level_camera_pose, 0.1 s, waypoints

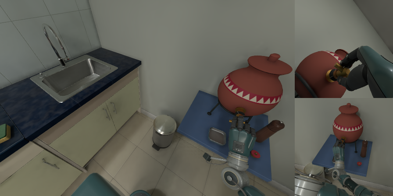R 393 425 278, 58 0 81, -32 -92 23, 14, tips 13 29 124, 24 57 125, 7 59 125, -10 43 56, -22 42 51. Base. Camera 598, 0 71 70, 100 0 0
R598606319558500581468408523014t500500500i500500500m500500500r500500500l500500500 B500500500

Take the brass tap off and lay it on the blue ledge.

R594606313562513577480407531000t500514496i500496498m500493497
